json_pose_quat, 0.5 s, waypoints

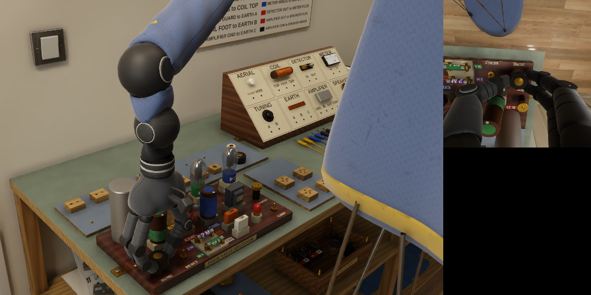R 455 222 64, -2 2 -100, 1 100 2, 27, tips 0 -25 175, 15 26 178, -15 24 178. Base. Camera -166 665 670, 65 -62 -44, -68 -73 4
{"arm": {"position": [0.455, 0.222, 0.064], "rotation": [0.010, -0.003, -1.000, -0.011], "gripper": 0.027, "thumb": [0.000, -0.025, 0.175], "index": [0.015, 0.026, 0.178], "middle": [-0.015, 0.024, 0.178]}, "base": [0.000, 0.000, 0.000]}

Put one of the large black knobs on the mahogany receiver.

{"arm": {"position": [0.455, 0.222, 0.058], "gripper": 0.012, "thumb": [0.000, 0.009, 0.159], "index": [0.015, -0.006, 0.164], "middle": [-0.015, -0.005, 0.165]}}
